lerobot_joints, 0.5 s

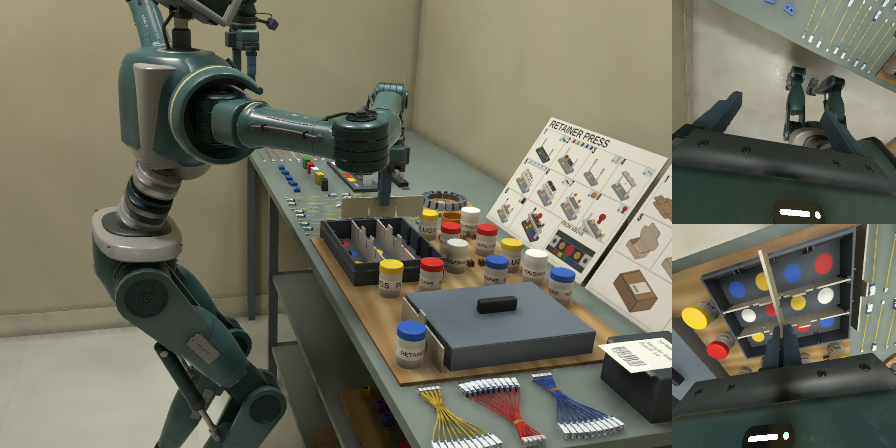R joints 91 64 -85 121 -87 95 -112, 381 -261 144, 0 -1 -100, 19 98 -1, 2. L joints 13 128 26 132 -37 89 -133, 240 258 325, 0 0 -100, 0 -100 0, 110. Torso joints 347. Base. Camera -271 -1431 566, 40 85 -34, 91 -41 4
{"right_j1.pos": 90.9, "right_j2.pos": 64.4, "right_j3.pos": -85.2, "right_j4.pos": 121.3, "right_j5.pos": -86.7, "right_j6.pos": 95.0, "right_j7.pos": -112.3, "right_grip.pos": 2, "left_j1.pos": 12.6, "left_j2.pos": 128.0, "left_j3.pos": 25.7, "left_j4.pos": 132.1, "left_j5.pos": -36.8, "left_j6.pos": 89.5, "left_j7.pos": -133.4, "left_grip.pos": 100, "t1.pos": 347.4, "forward.pos": 0.0, "left.pos": 0.0, "turn_left.pos": 0.0}

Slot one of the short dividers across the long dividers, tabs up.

{"right_j1.pos": 90.0, "right_j2.pos": 64.1, "right_j3.pos": -85.4, "right_j4.pos": 121.3, "right_j5.pos": -87.8, "right_j6.pos": 93.8, "right_j7.pos": -113.4, "right_grip.pos": 0, "left_j1.pos": 12.6, "left_j2.pos": 128.0, "left_j3.pos": 25.7, "left_j4.pos": 132.0, "left_j5.pos": -36.8, "left_j6.pos": 89.6, "left_j7.pos": -133.5, "left_grip.pos": 100, "t1.pos": 346.9, "forward.pos": 0.0, "left.pos": -0.1, "turn_left.pos": 0.0}
